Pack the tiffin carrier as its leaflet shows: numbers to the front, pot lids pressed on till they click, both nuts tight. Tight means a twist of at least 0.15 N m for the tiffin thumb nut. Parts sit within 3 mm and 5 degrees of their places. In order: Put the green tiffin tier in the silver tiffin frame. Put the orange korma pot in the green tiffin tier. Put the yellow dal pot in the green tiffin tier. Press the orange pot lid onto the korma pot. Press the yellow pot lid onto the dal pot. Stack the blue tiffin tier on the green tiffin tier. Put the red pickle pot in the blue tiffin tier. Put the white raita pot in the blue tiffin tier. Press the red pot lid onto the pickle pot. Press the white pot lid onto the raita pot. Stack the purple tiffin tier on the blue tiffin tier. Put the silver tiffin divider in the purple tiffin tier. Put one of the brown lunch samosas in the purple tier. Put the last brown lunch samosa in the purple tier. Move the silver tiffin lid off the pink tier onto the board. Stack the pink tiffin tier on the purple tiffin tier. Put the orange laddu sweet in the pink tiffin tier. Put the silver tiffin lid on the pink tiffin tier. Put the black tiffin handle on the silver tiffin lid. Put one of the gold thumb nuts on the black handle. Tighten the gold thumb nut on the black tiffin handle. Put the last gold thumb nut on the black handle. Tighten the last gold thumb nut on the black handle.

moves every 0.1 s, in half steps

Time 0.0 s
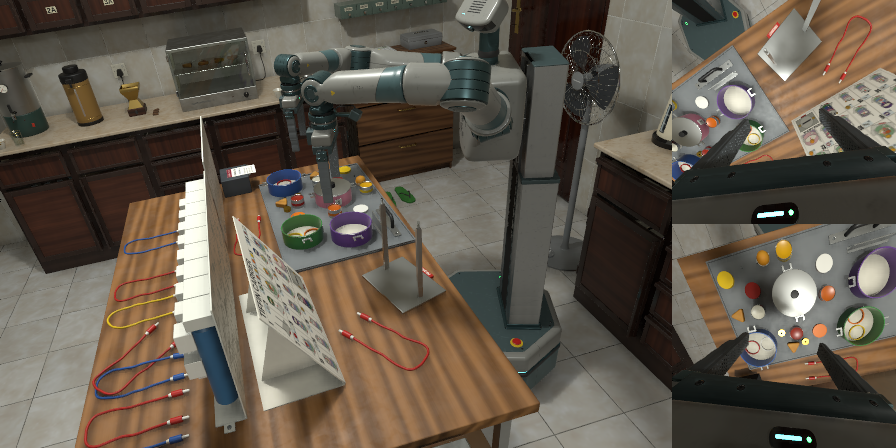C533 R451674659500600500487500401128e509623720 L483660541500600500487500401128e562588508

R503498503 L503498503
B499502504
B498506513
B496511525
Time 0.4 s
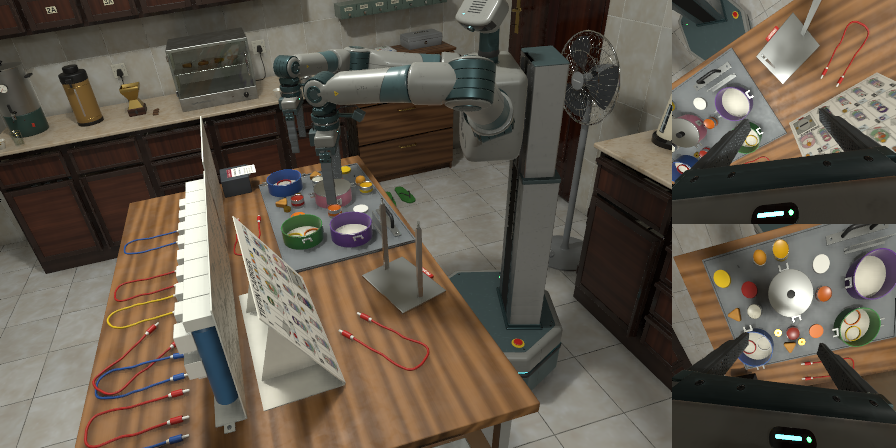C533 R451674654500600500490500401128e508623717 L486660537500600500490500400128e564588506

B493517538
B490522550
L506498495 B489526559
B487529567
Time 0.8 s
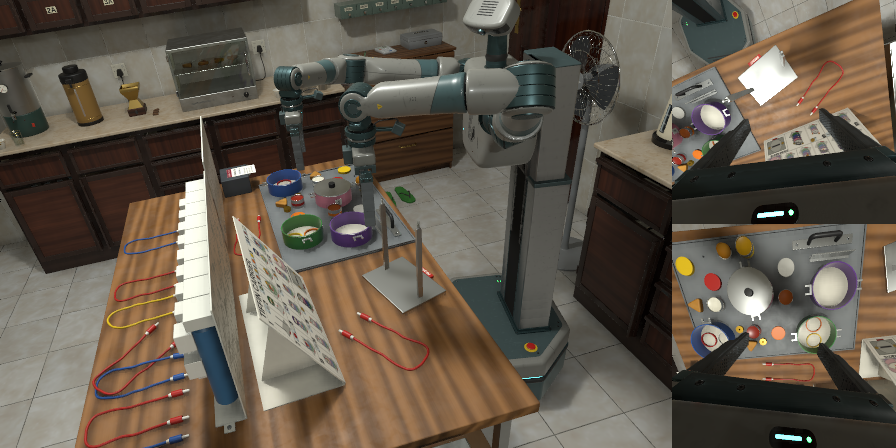C533 R456674616500600500506500400128e503623691 L509660505500600500506500400128e588588490

B486531572
B485532575
B485532577
B485532575
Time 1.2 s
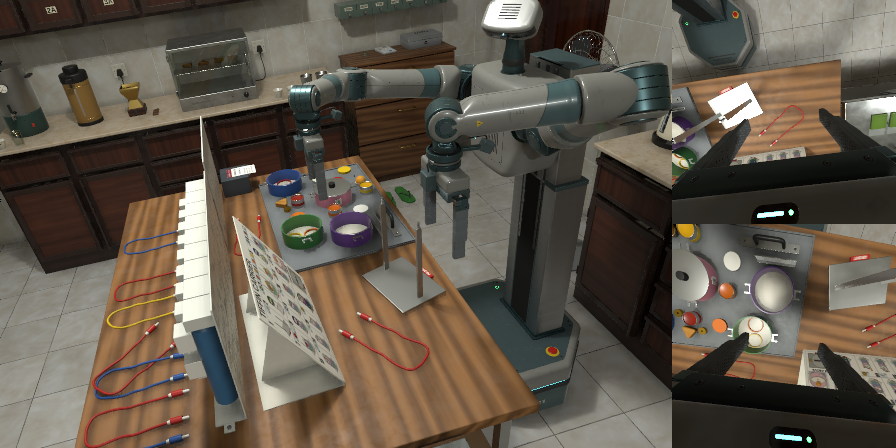C533 R473674564500600500528500404128e502623649 L549660468500600500528500404128e630588471

B486530571
B488528565
B490524557
B491520546
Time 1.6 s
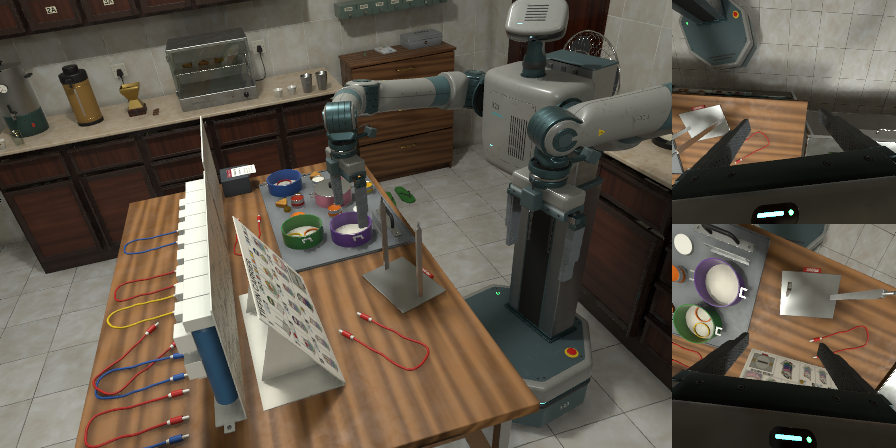C533 R493674529500600501544501410128e508623612 L585660447500600501544501410128e668588463

B493515534
B496509522
R500498506
hold
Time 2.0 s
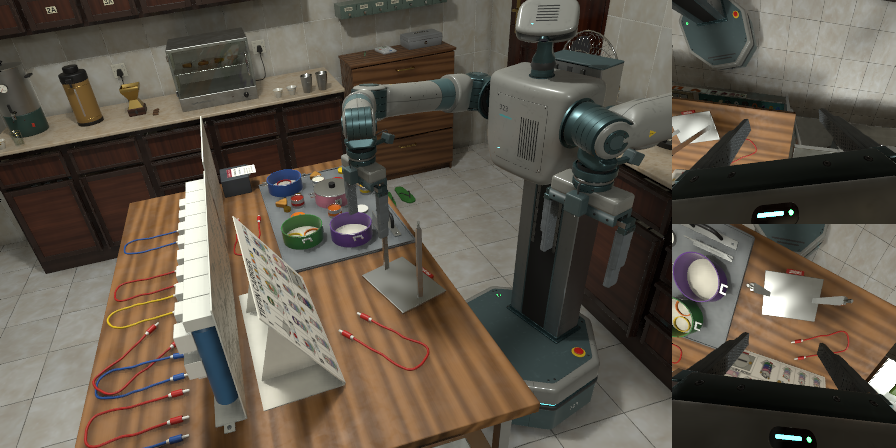C533 R504674516500600501550501413128e513623600 L600660441500600500550501414128e683588463

hold
hold
hold
hold
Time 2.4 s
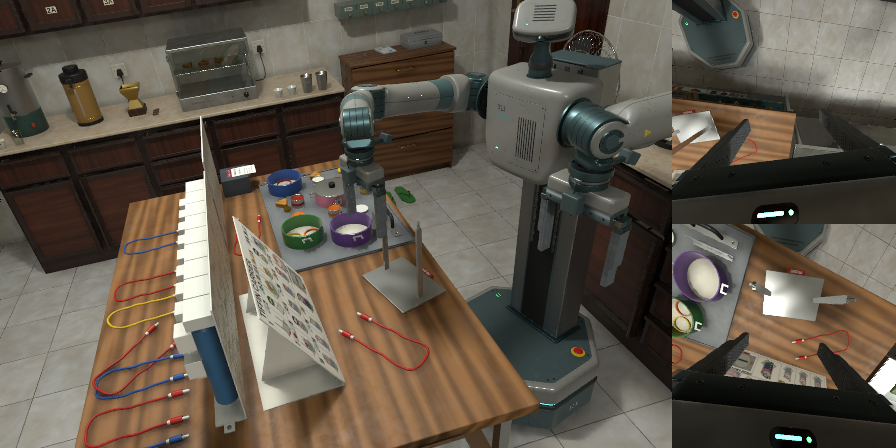C533 R503674516500600500550500413128e512623600 L600660441500600500550500413128e683588463

hold
hold
hold
R491506525500510500460
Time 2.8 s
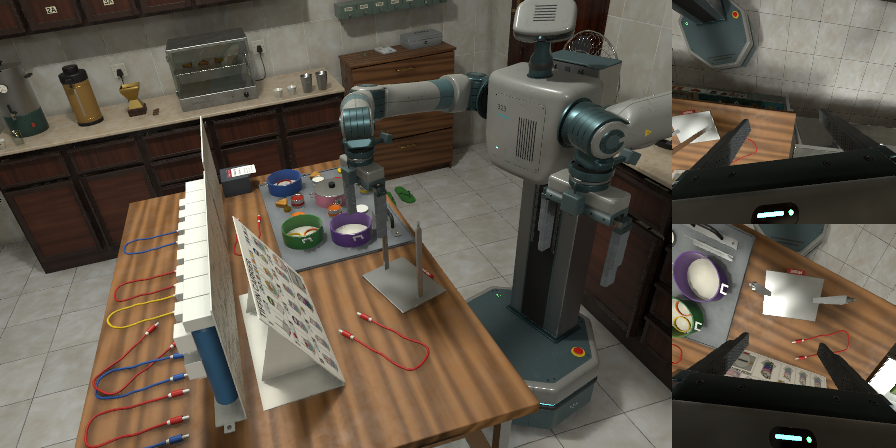C533 R503674517500600500550500413128e512623600 L600660441500600500550500413128e683588463

R481514547500520500460
R466526578500532500460
R455534599500538500460
R449538613500544500460
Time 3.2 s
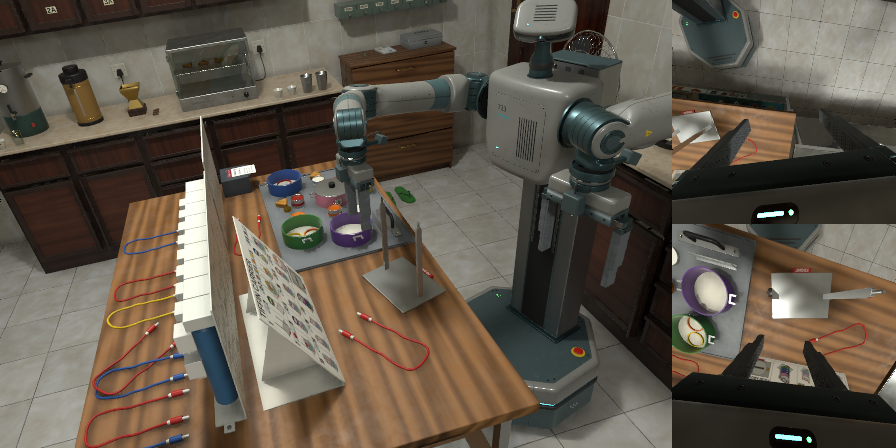C533 R499678526500600500537500407074e507626610 L600660441500600500550500413128e682588463

R448540617500546500460
R449540618500548500471
R449540618500548500500
R449540618500548497500
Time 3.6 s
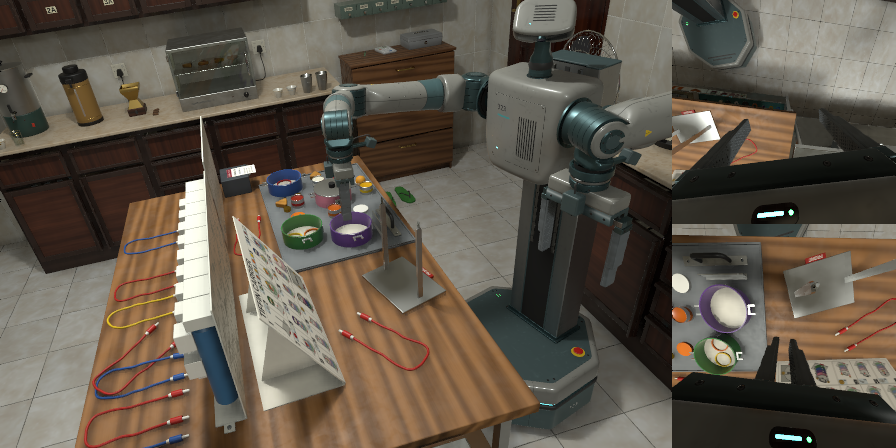C533 R489685546499600500508500400019e499630628 L600660441500600500550500413128e683588463

R448540617500548497500
R446542618501550499500
R446542618500550500500
R448540617500548500500
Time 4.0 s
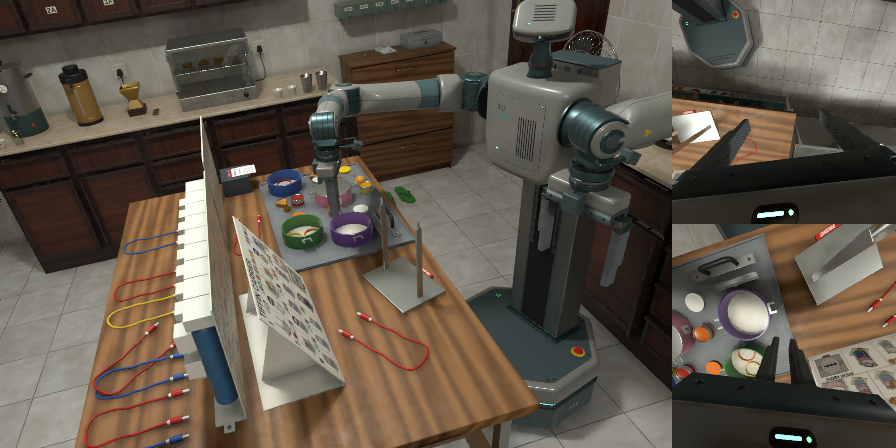C533 R480692565500600500481500402019e495635646 L600660441500600500550500413128e683588463

R448540617500548500500
R448542620500548500500
R448542620500548500500
R448542620500548500500
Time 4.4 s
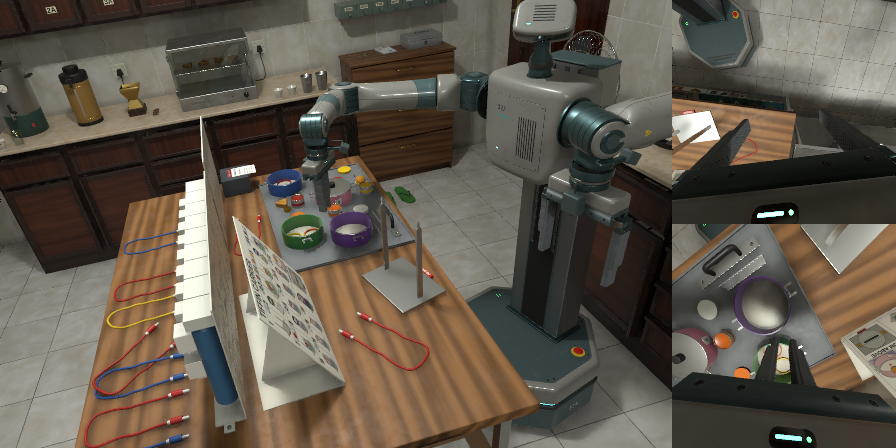C533 R471699583500600500456500410019e495639663 L600660441500600500550500413128e683588463

R448544617500548500500
R451544609500546500500
R457544597501540499500e512518566
R468542574501530499500e511512550
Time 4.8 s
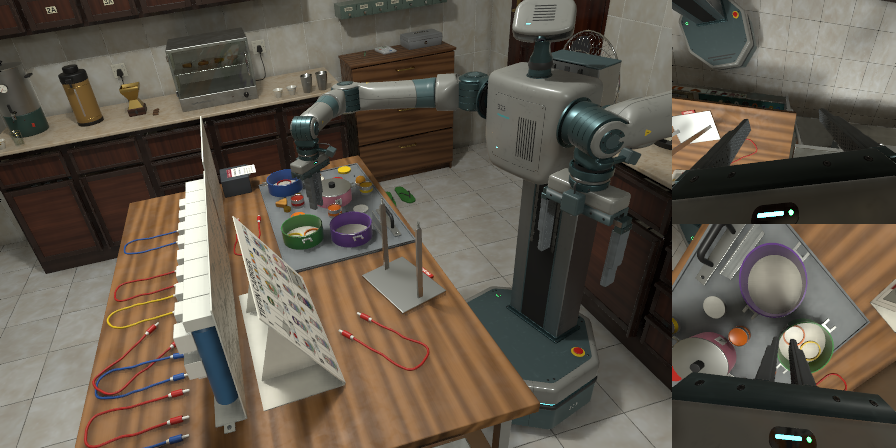C533 R463706600500600500435500424019e496643677 L600660441500600500550500413128e683588463

R478534550500520500500e507510531
R489522526e502512511
Re501510504
hold
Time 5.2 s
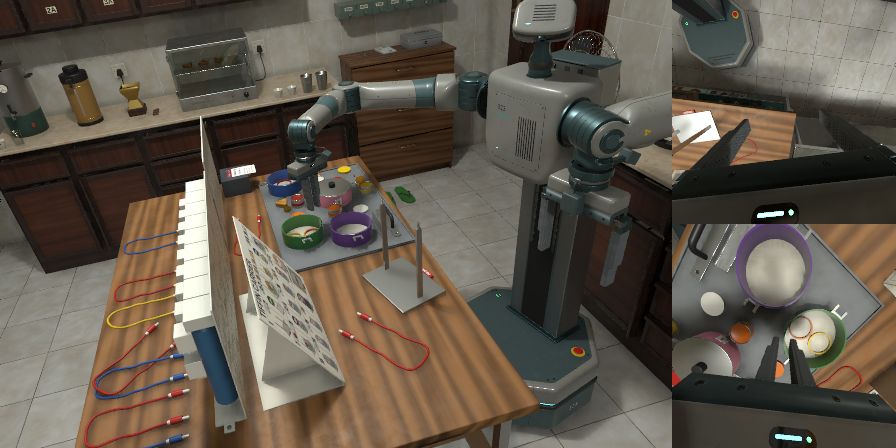C533 R461710604500600500430500428019e497645682 L600660441500600500550500413128e683588463

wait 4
R503498503
R504496502
hold
hold
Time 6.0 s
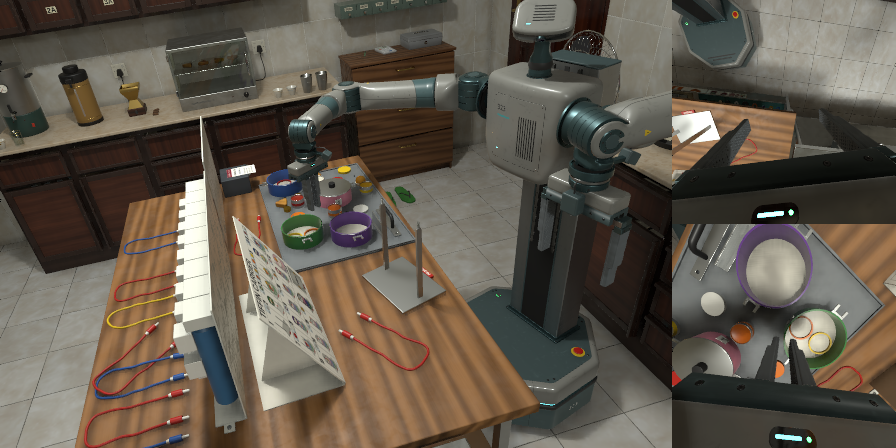C533 R461710605500600500430500428019e498645682 L600660441500600500550500413128e682588463

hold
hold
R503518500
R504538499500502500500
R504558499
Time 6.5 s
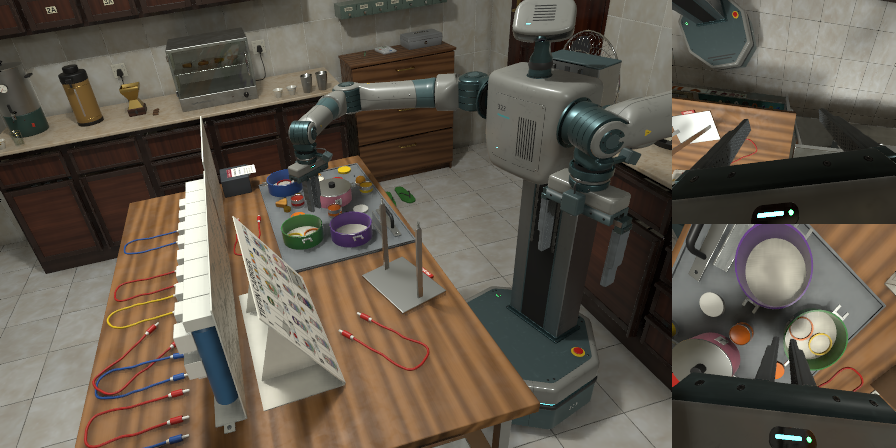C533 R462712604500600500430500428019e498646682 L600660441500600500550500413128e683588463

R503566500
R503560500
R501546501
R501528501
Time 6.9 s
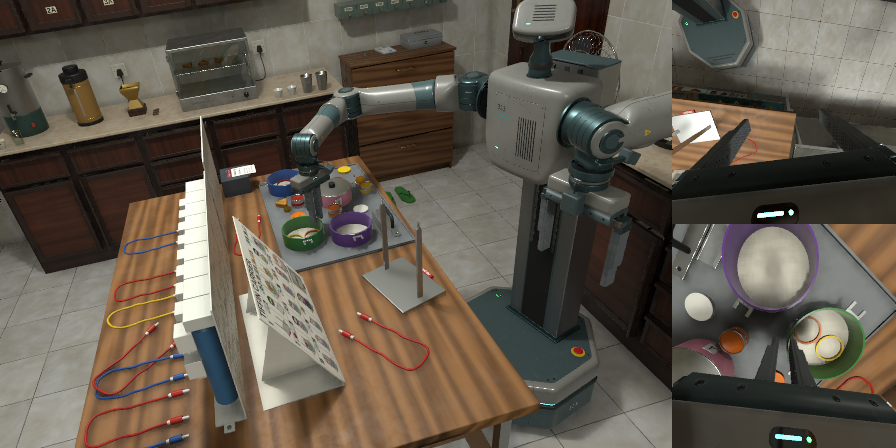C533 R462722604500600500430500429019e498651681 L600660441500600500550500413128e683588463

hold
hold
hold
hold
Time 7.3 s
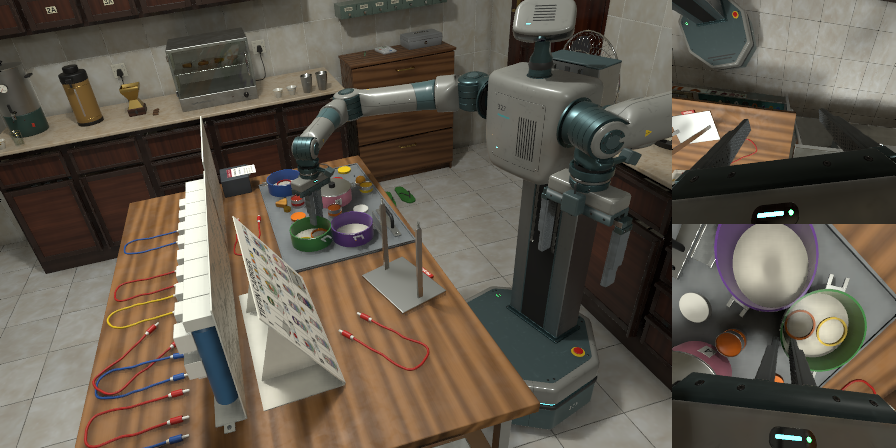C533 R462724604500600500430500429019e498652681 L600660441500600500550500413128e683588463

R500472503
R496446496
R477428467500504500500
R461430435501506501500
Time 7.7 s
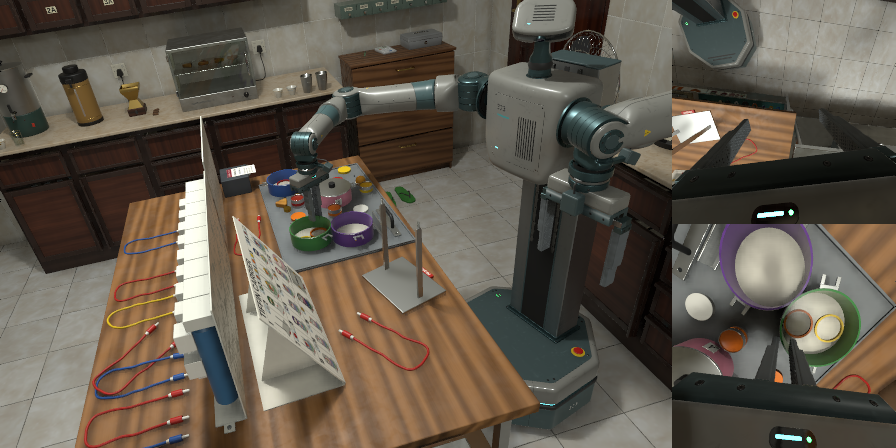C533 R461718602500600500430500429019e497649680 L600660441500600500550500413128e683588463

R444442407501506501500
R435452391501506501500
R436464393500506500500
R443472400499506501500
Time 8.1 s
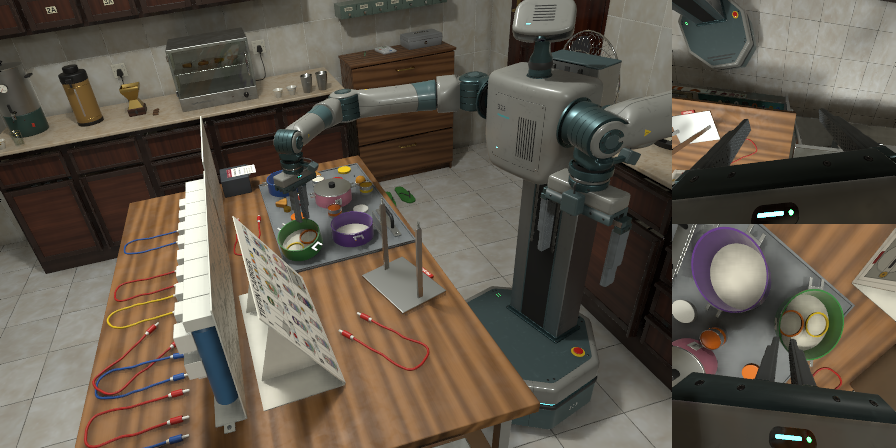C533 R452711589501600500428501431019e494645660 L600660441500600500550500413128e682588463

R459490426499506501500
R473506454
R487512480
hold
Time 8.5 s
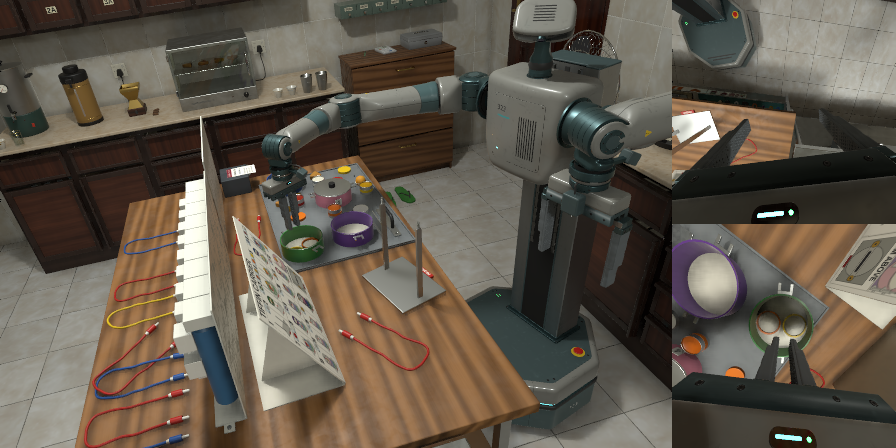C533 R446709577501600500425501433019e495645646 L600660441500600500550500413128e683588463

hold
hold
hold
R514486509
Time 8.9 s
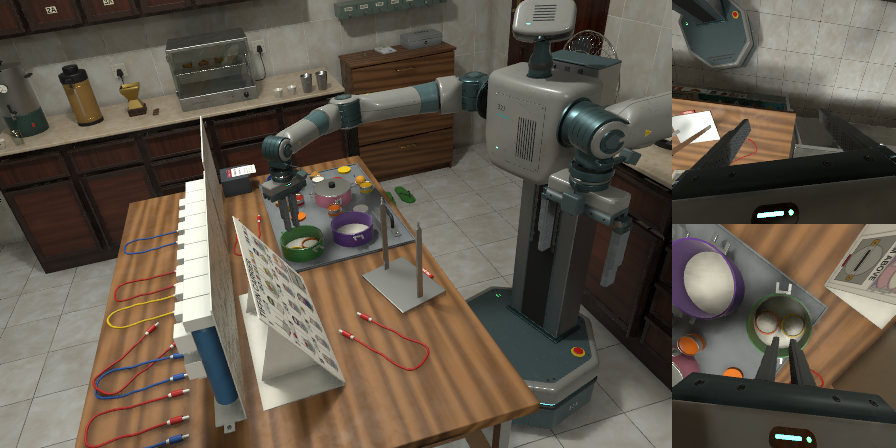C533 R445710576500600500425500433019e495645646 L600660441500600500550500413128e683588463

R530476518
R555474533500498500500
R575482545500496500500e497490579
R583494548
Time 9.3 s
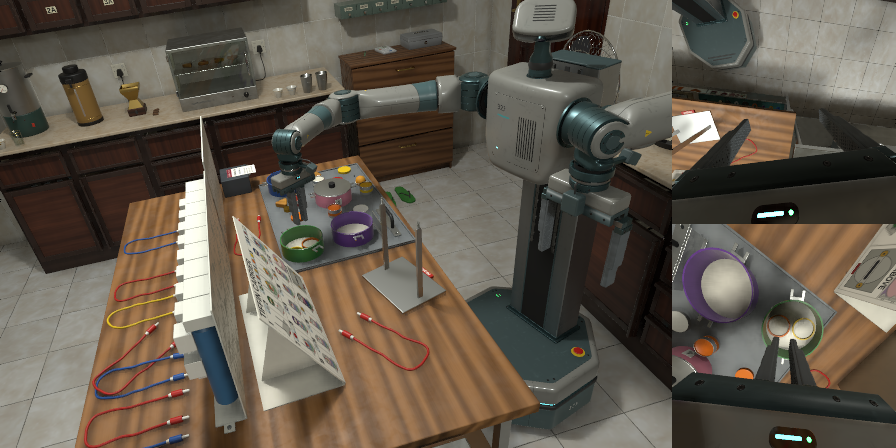C533 R452707580500600500426500433019e494644655 L600660441500600500550500413128e683588463

R578506545500496500500
R560516535
R537520523500498497500
R519516512
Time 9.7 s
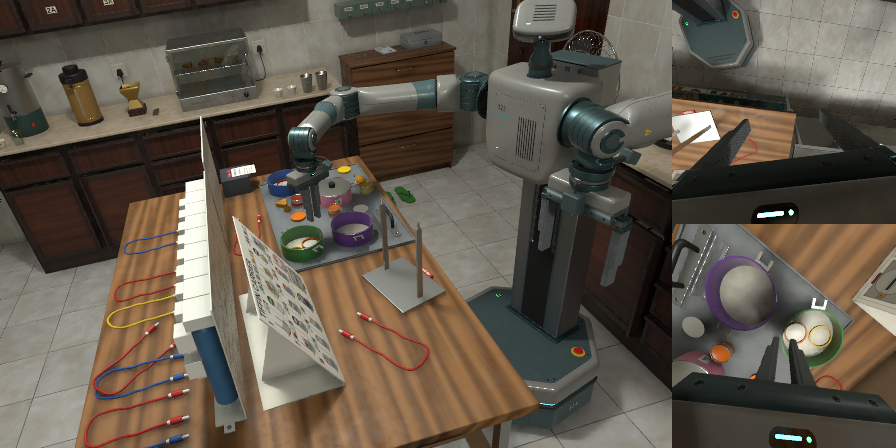C533 R462709586499600500427499431019e495644665 L600660441500600500550500413128e683588463

L501498501
R506502503
hold
hold
hold
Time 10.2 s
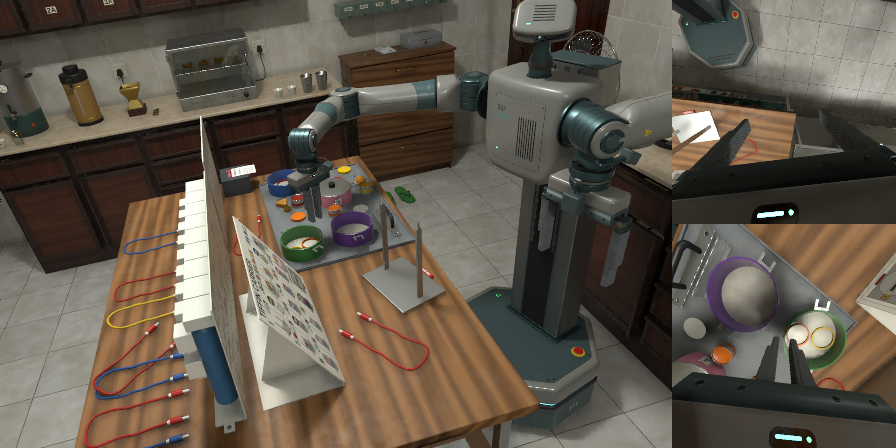C533 R463710586500600500427500431019e495645666 L600660441500600500550500413128e683588463

R501518501
R501538501
R503558503
R503564503
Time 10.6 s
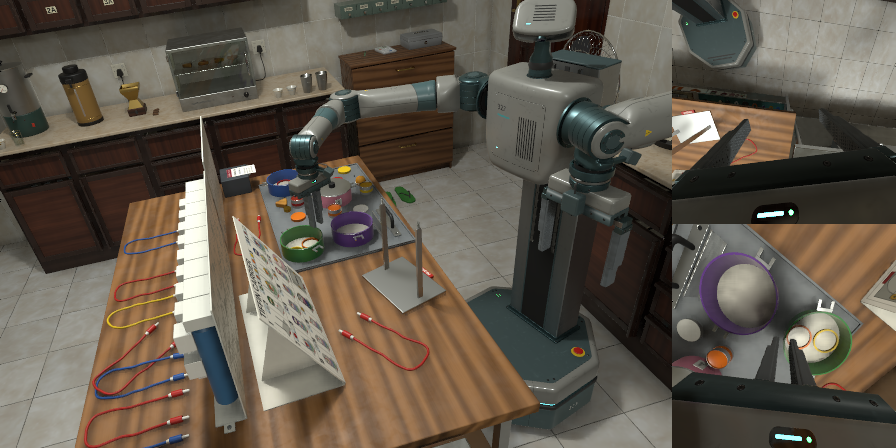C533 R463716586501600500427501431019e495647665 L600660441500600500550500413128e683588463

R500558503
R500546503
R501526501
hold
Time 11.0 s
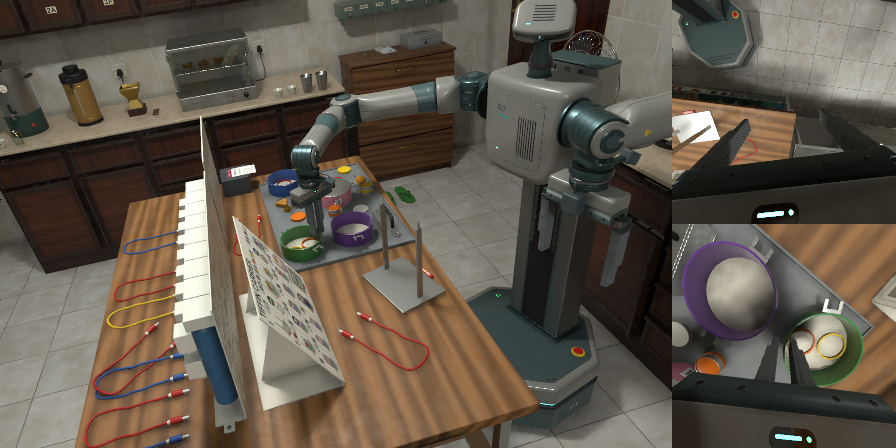C533 R463723586501600500427500431019e495651665 L600660441500600500550500413128e683588463

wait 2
R500500503
hold
R500498503500500500481
hold
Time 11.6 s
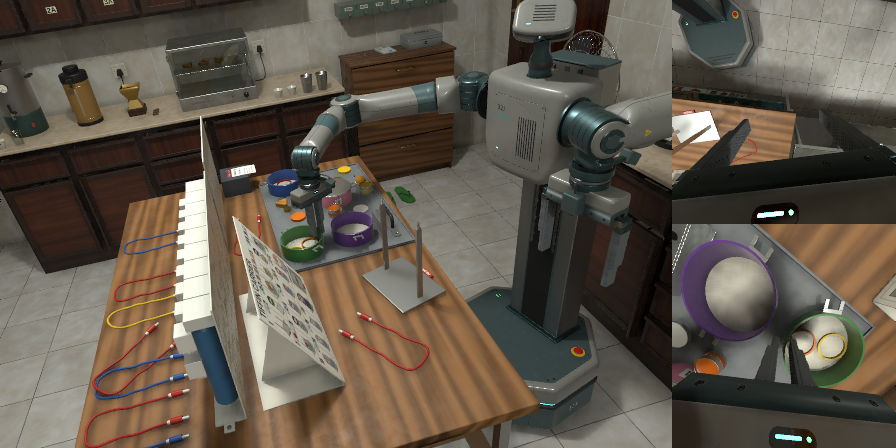C533 R463724586500600500427500431010e495652665 L600660441500600500550500413128e683588463

hold
hold
R506486500
R510466496
R523440487
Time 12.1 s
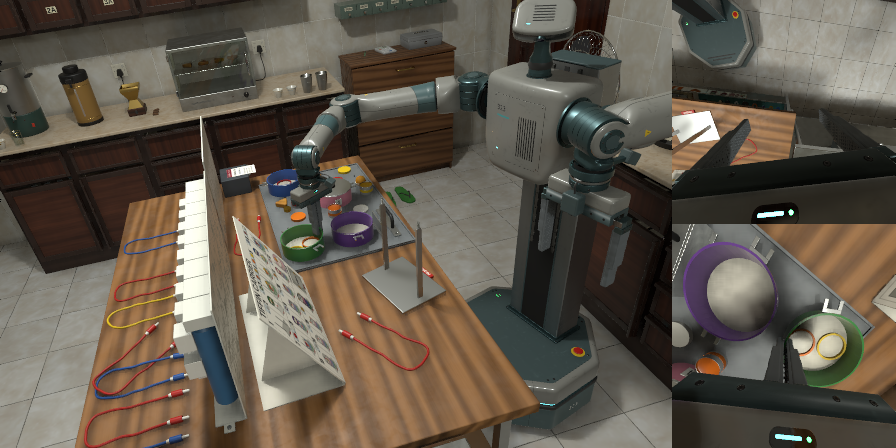C533 R463722586501600500427501431004e495651665 L600660441500600500550500413128e683588463

R541418473499502501500
R557402461499504501500
R567392454499506501500
R573388452500506500500
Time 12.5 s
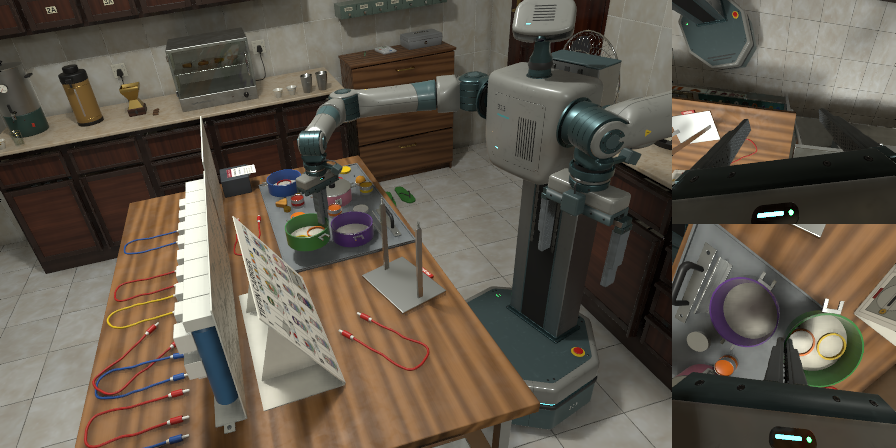C533 R469711582500600500426500432004e495645663 L600660441500600500550500413128e683588463

R575386449500506500500
R575386449500506500500
R577386450500506500500e503436445
R577386450500506500500e506436445
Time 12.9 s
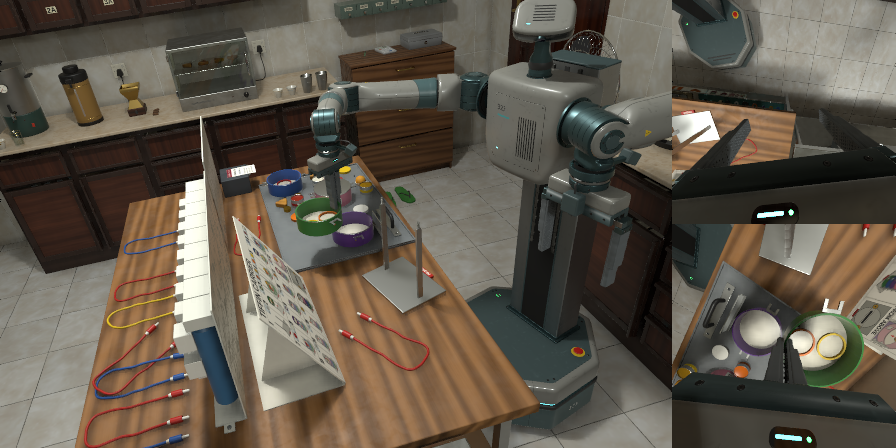C533 R483691572500600500424500435004e495635656 L600660441500600500550500413128e683588463

R577386450499506499500e511426444
R577386450499506499500e516412444
R577386450500508500500e522406444
R577386450e529396443
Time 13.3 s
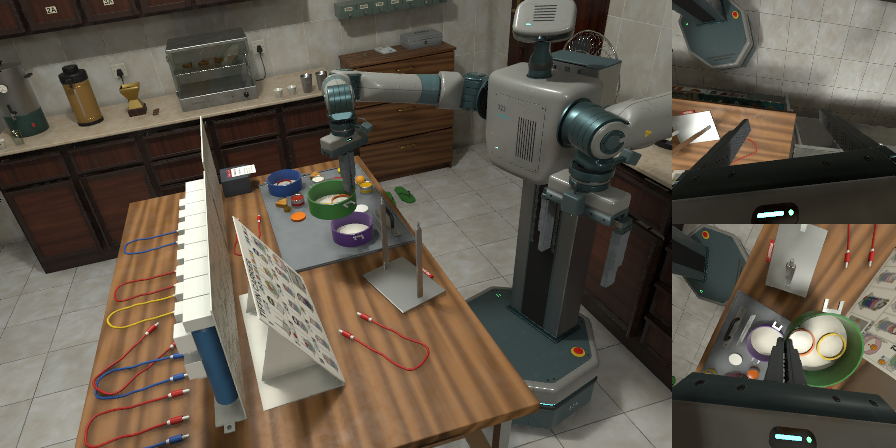C533 R495673564500600500421500438004e497622647 L600660441500600500550500413128e683588463

R577386450500506500500e535394443
R580396448499506501500e538406441
R587412441497508500500e536426433
R597438434499510501500
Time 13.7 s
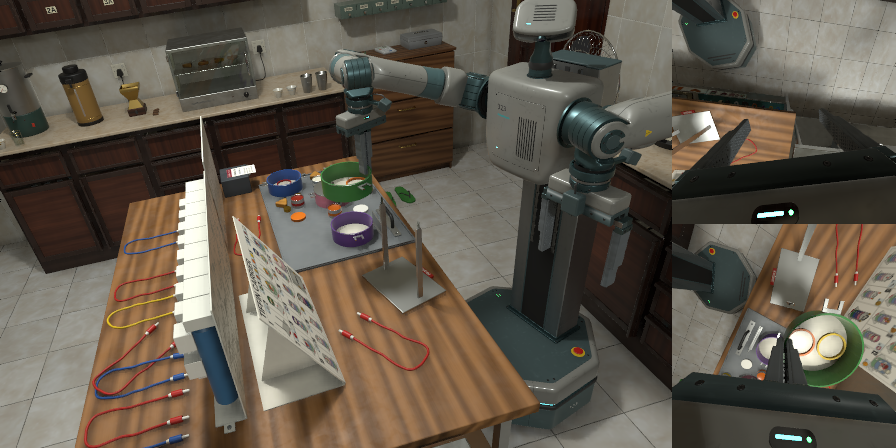C533 R508656555500600500419500441004e502606638 L600660441500600500550500413128e683588463

R607464427500510500500
R615484423500510500500
R619494419499510499500
R613508425497510500500
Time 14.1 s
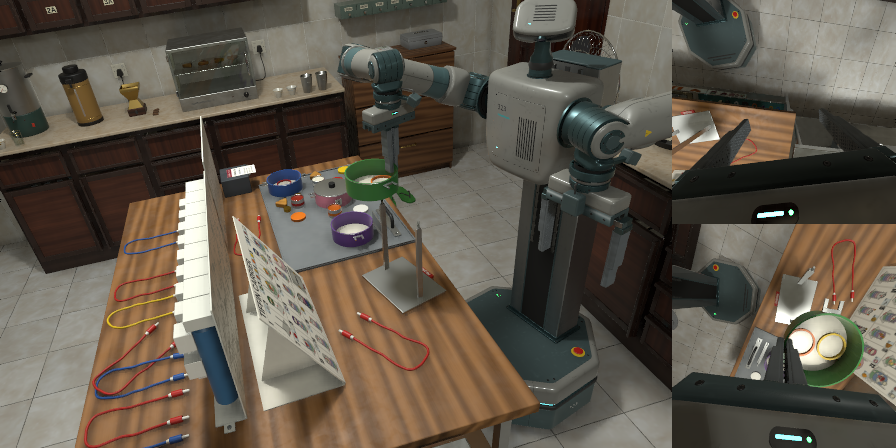C533 R523652544500600501416500445004e508601624 L600660441500600500550500413128e682588463

R601530433497508500500
R577558450
R546584473
R520588489e491542481
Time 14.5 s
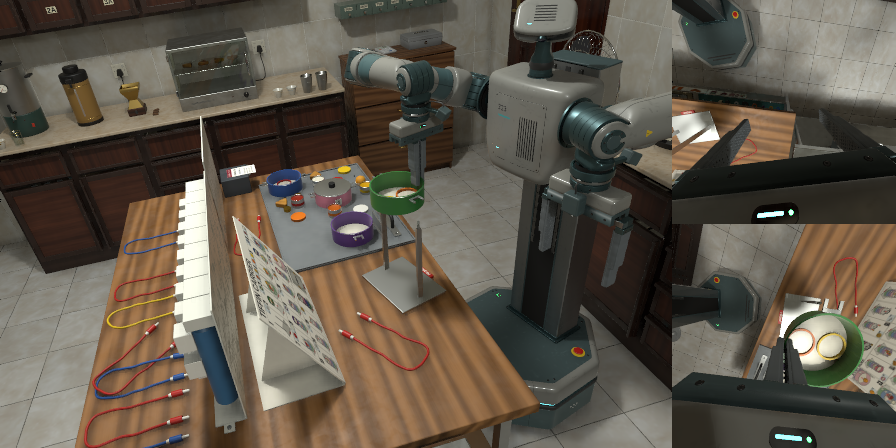C533 R539659533500600500414500449004e512603613 L600660441500600500550500413128e682588463

R506576500
R501550504
R501526504
hold
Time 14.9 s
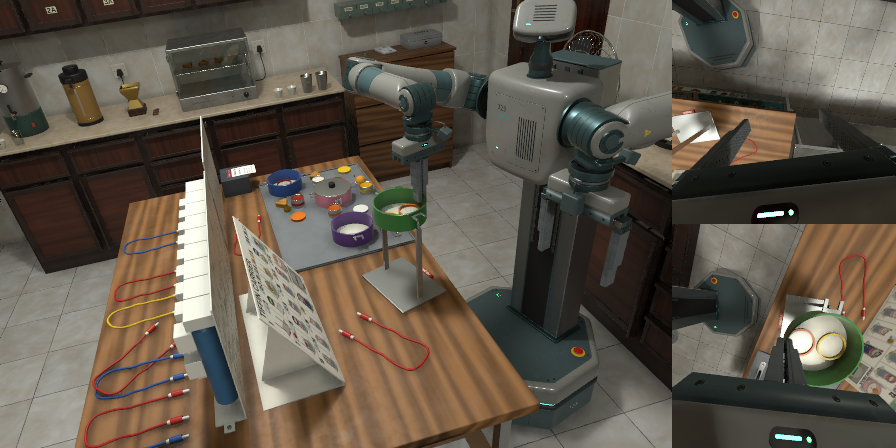C533 R539670533500600500414500449004e510608613 L600660441500600500550500413128e682588463

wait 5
R501496504
hold
hold
R498508504499502501500
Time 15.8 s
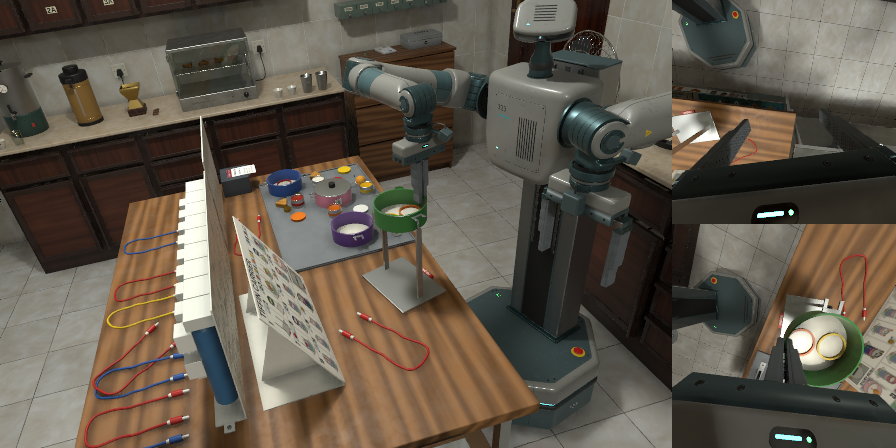C533 R539670533500600500414500449004e510608613 L600660441500600500550500413128e682588463

R497520506
R497530506
R498534504500502500500
R500538503
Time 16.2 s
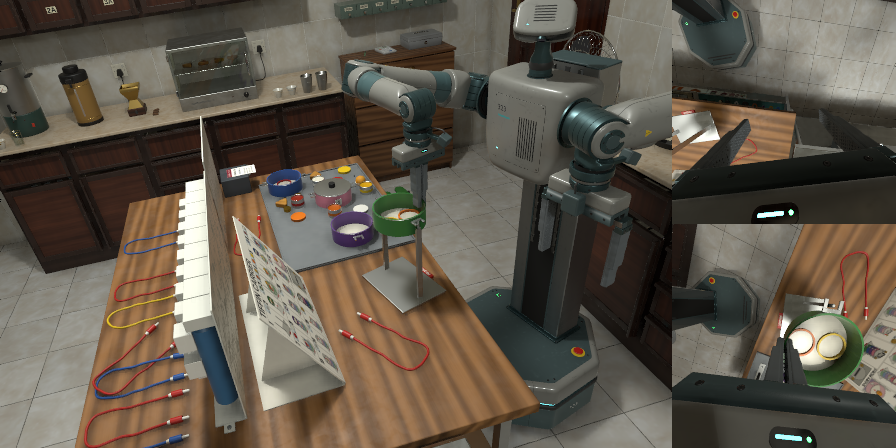C533 R539674533500600500414500450004e509610613 L600660441500600500550500413128e682588463

R500546503
R500562503
R501580504
R503602503
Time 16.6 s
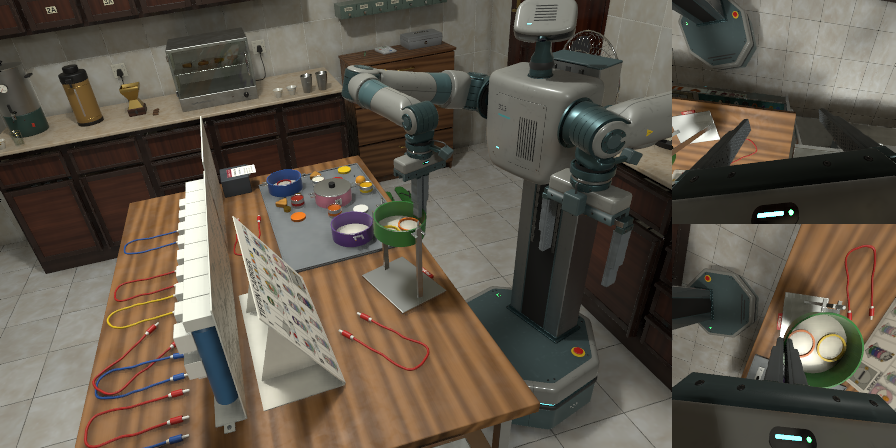C533 R539683533499600500414499450004e508615612 L600660441500600500550500413128e682588463

R500606503
R501604504
R503604503
R503606503
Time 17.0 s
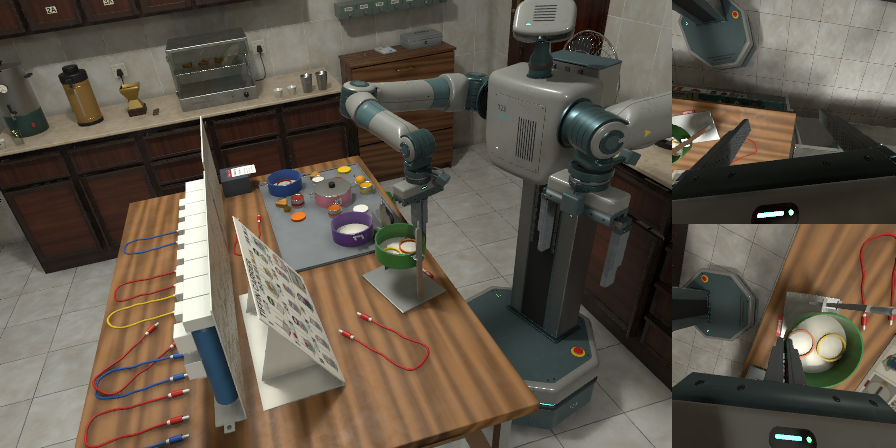C533 R539701533501600500413501450004e506626611 L600660441500600500550500413128e682588463

R501606504e496560490
R500598503
R500586503
R501564504
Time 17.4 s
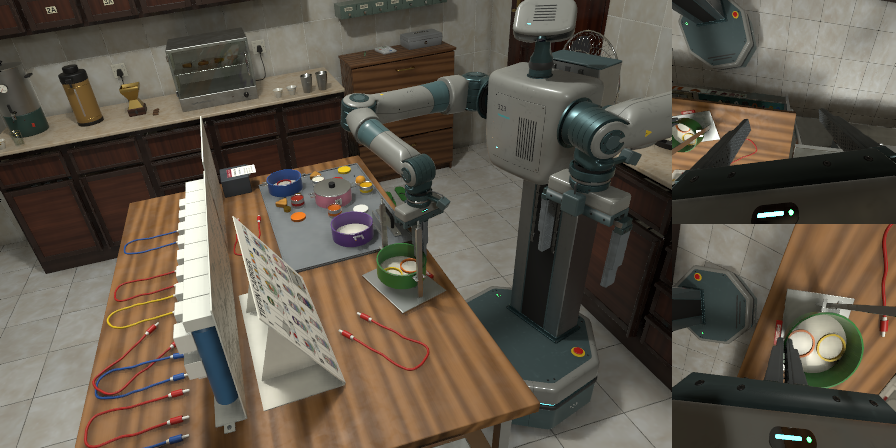C533 R539717533500600500413500450004e505635610 L600660441500600500550500413128e682588463

R503546503
hold
hold
hold
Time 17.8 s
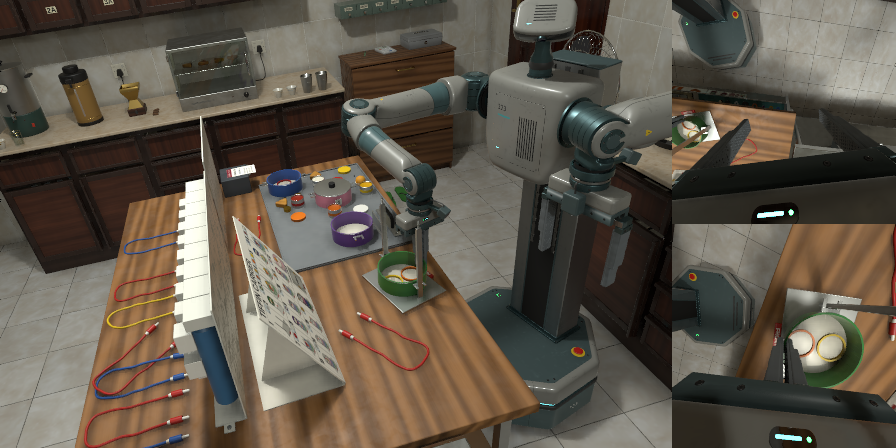C533 R539723533500600499413499450004e505638610 L600660441500600500550500413128e682588463

hold
R501504504501500499500
R501504504499500496500
R501502504496498496500
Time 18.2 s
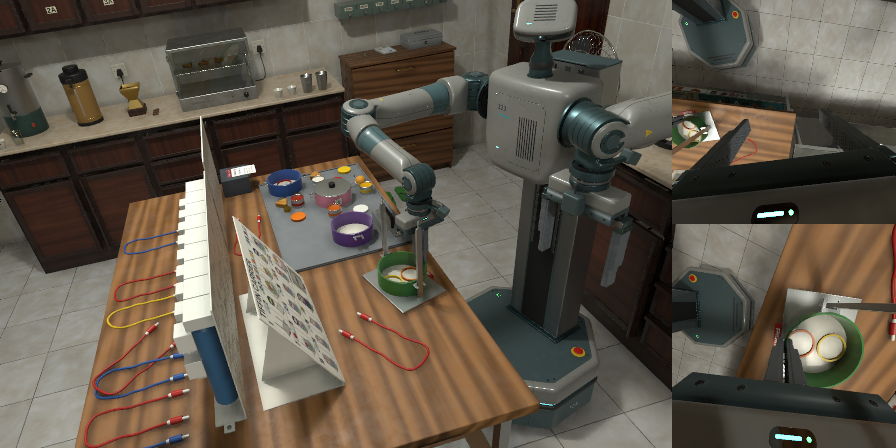C533 R539723533501600497413499450004e505639611 L600660441500600500550500413128e682588463

R501502504495498494500
R501500504495498494500
hold
R503498503497500497500
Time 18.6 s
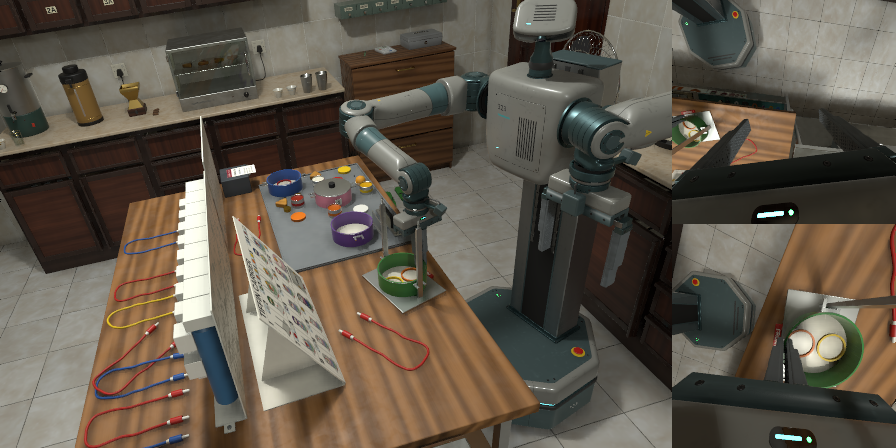C533 R539723533504600494414500449004e503640614 L600660441500600500550500413128e682588463

hold
R501498501499500499500
R500496503
hold
hold
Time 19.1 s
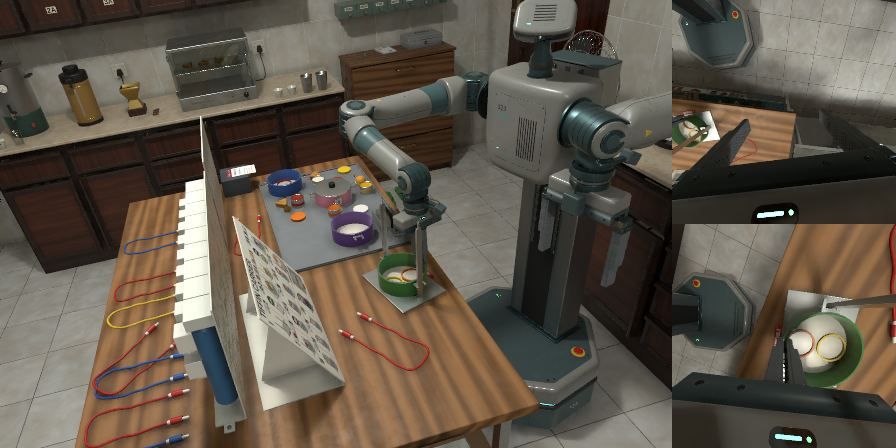C533 R539723533504600494414501449004e503641614 L600660441500600500550500413128e682588463

R500498503500500500540
R500498503500500500540
R500500503500500500540
R501500501500500500519
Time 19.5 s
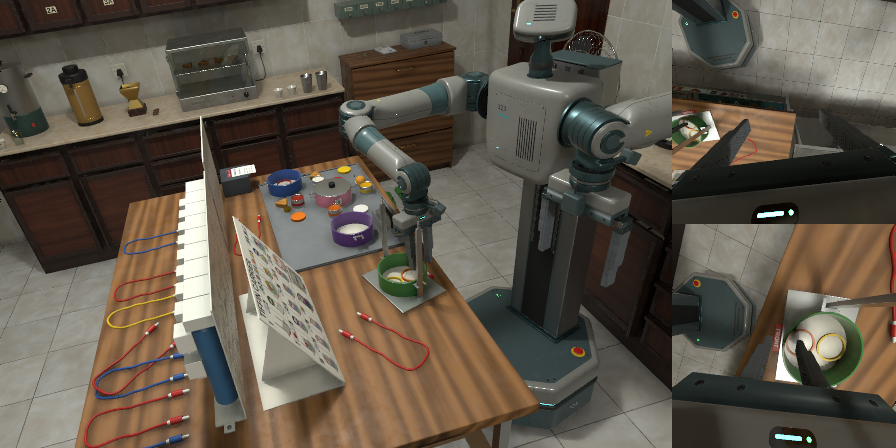C533 R539723533505600494414501449052e503641614 L600660441500600500550500413128e682588463

hold
R503498503
R503482503
R504454504
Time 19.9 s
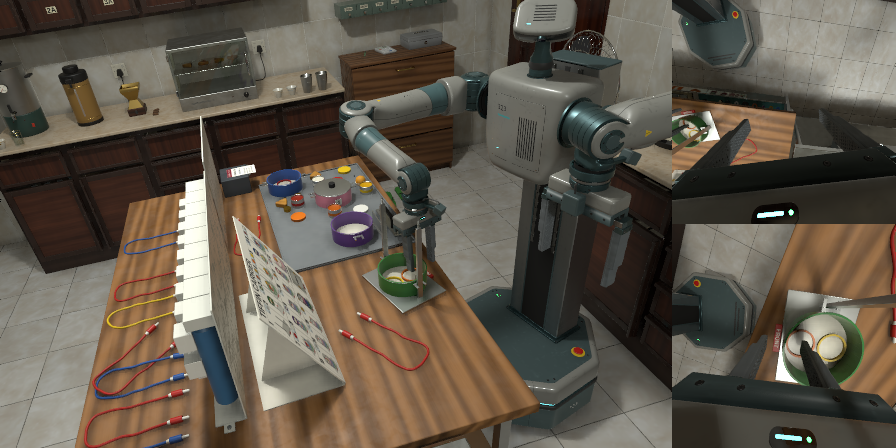C533 R539723533505600494414501449062e503640614 L600660441500600500550500413128e682588463

R512434519500502500500
R528428542500506500500
R520442574500514500500
R489464600501524501500
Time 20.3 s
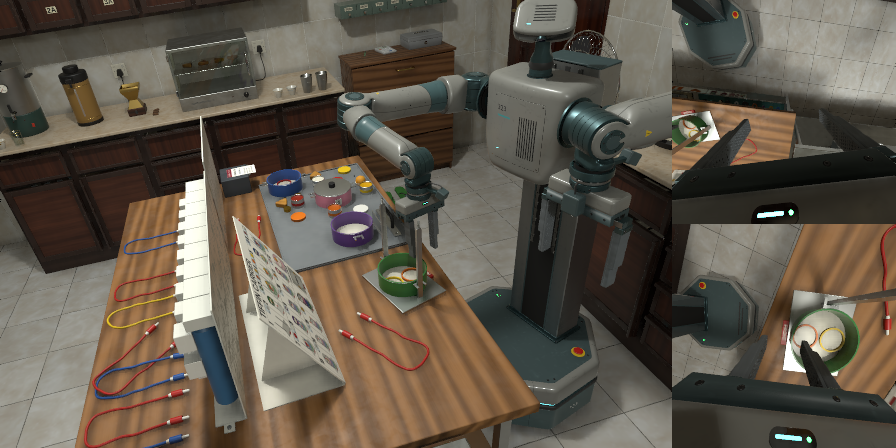C533 R542713538504600494412501452062e502634618 L600660441500600500550500413128e682588463

R452484616503532500500e468482612
R426496623503538500500e468490628
R414498621503540500500e474492633
R409498620503540500500e481498632
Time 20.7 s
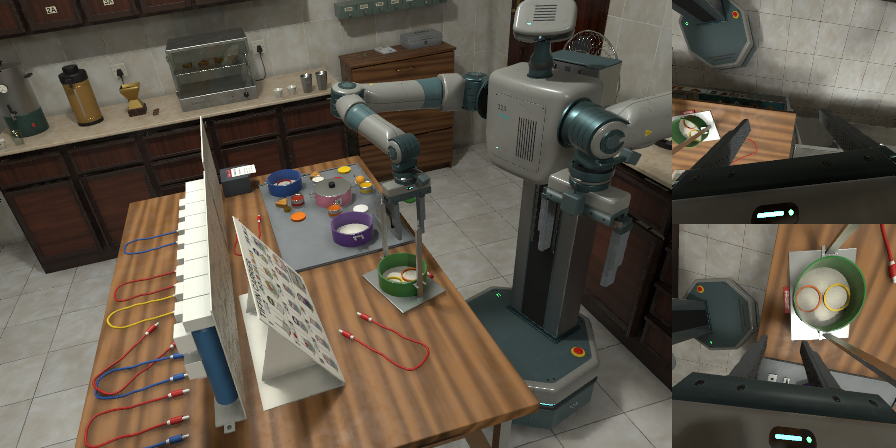C533 R532711556503600494405500469062e497631637 L600660441500600500550500413128e682588463

R408498618504540502500e487498635
R407498620506540500500e494502631
R407498620504540502500e501502630
R407500620504540502500e507504628
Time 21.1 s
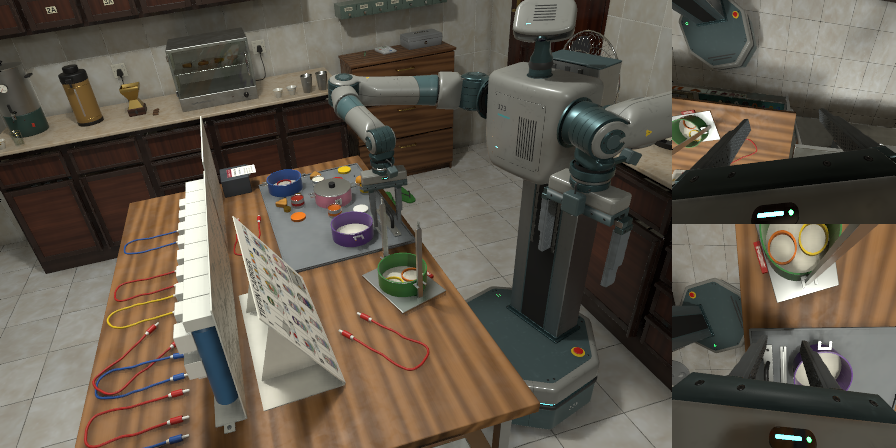C533 R519711572501600495401501489062e495631659 L600660441500600500550500413128e683588463

R407500620504540502500e512504625
R407500620504540499500e518504620
R407498620504540499500
R408498618503540500500
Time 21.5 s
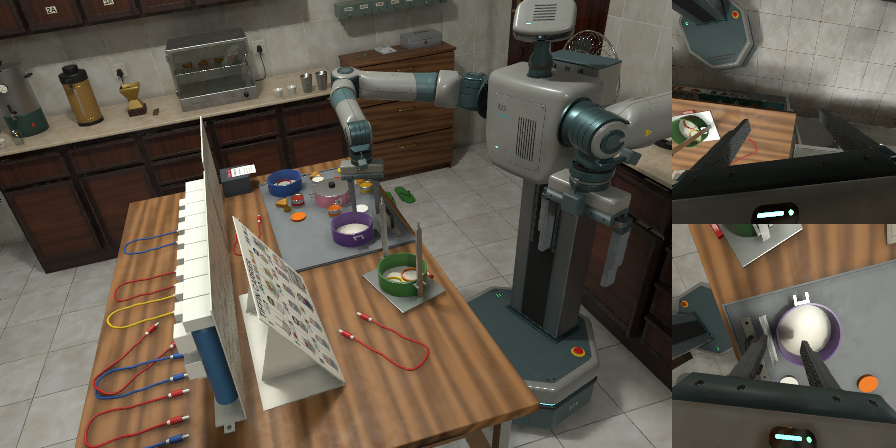C533 R502711593501600497401501514062e498632680 L600660441500600500550500413128e683588462

R408500618504540502500
R408500618504542502500
R411504616504540502500e531506583
R415506609503538500500
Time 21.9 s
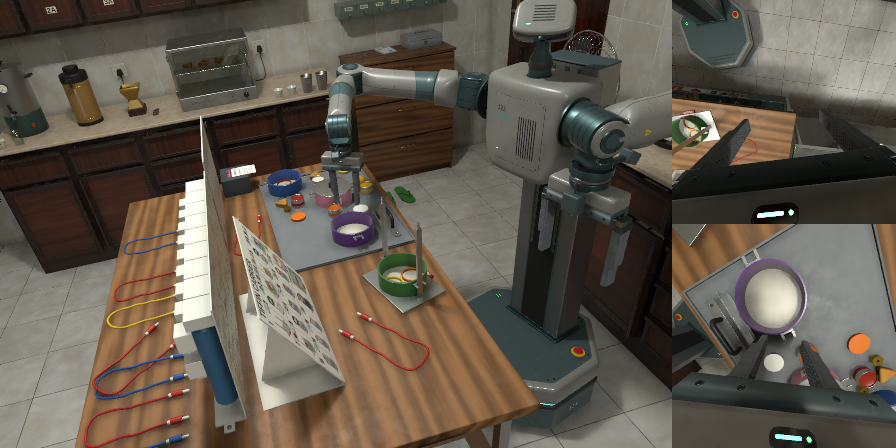C533 R487711612500600498407501536062e503634696 L600660441500600500550500413128e683588463

R430512592503530500500
R449516566503522500500
R470518541503514500500
hold
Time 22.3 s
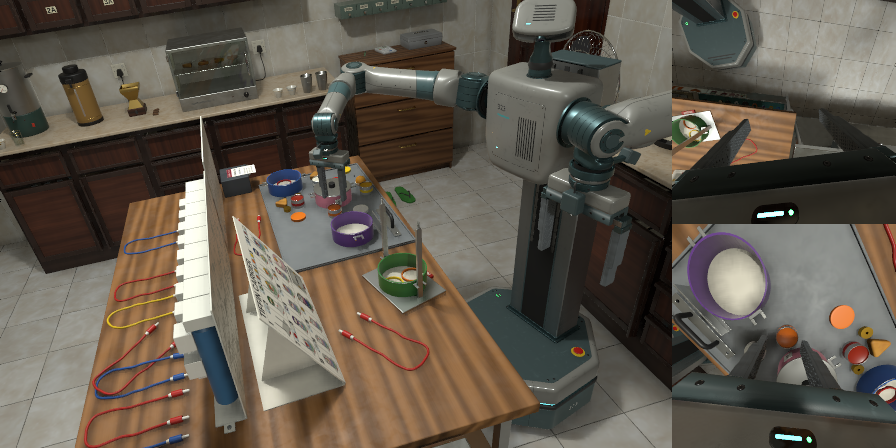C533 R477714624501600500413501549062e506635703 L600660441500600500550500413128e682588463

hold
hold
hold
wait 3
R501500499
